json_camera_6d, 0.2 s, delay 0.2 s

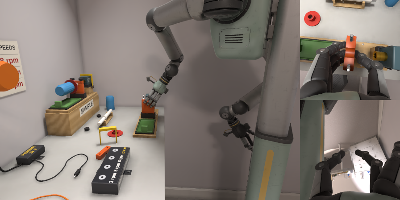R 566 257 1022, 60 80 2, 46 -37 81, 25, tips 0 -22 145, 23 102 129, 0 21 146, -23 101 131. L -7 15 1100, -57 80 21, 4 -23 97, 15, tips 0 17 144, 23 -16 147, 0 -16 147, -23 -16 147. Base. Camera 1241, -1 -96 -27
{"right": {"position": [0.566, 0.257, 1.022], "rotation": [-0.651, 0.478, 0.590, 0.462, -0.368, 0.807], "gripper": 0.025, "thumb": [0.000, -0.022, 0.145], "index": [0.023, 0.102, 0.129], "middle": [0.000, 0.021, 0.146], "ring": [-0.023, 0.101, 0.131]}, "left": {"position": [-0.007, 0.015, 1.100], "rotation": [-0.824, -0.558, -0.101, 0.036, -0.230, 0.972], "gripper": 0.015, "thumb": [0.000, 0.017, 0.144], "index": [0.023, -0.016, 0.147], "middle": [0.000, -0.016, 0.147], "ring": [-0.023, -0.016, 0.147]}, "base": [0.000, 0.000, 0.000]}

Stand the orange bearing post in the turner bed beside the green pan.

{"right": {"position": [0.566, 0.257, 1.022], "rotation": [-0.651, 0.478, 0.591, 0.462, -0.369, 0.807], "gripper": 0.025, "thumb": [0.000, -0.022, 0.145], "index": [0.023, 0.102, 0.130], "middle": [0.000, 0.021, 0.146], "ring": [-0.023, 0.103, 0.128]}, "left": {"position": [-0.007, 0.025, 1.103], "rotation": [-0.824, -0.558, -0.101, 0.037, -0.231, 0.972], "gripper": 0.000, "thumb": [0.000, -0.020, 0.121], "index": [0.023, 0.008, 0.136], "middle": [0.000, 0.007, 0.137], "ring": [-0.023, 0.008, 0.136]}, "base": [0.000, 0.000, 0.000]}
